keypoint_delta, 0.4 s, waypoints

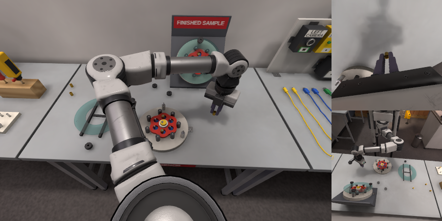R 206 482 397, 1 100 0, 85 -1 -53, 12. Base. Head 3 50. Camera 549, 0 77 64, 100 0 0

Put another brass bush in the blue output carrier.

R430460480510500494490500506 B500500500 E499500
